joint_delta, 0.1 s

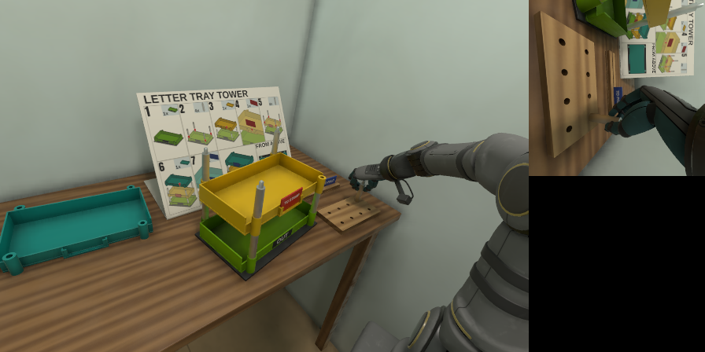R joints 91 -2 32 117 52 36 -119, 350 -336 63, 12 -52 -85, 97 23 0, 9, tips 12 28 105, 18 50 104, 3 50 103. Torso joints 326. Camera 172 360 450, 52 -68 -51, -75 -66 12

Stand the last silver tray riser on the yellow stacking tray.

R501489498487485518524491t501508498i500496498m500497499
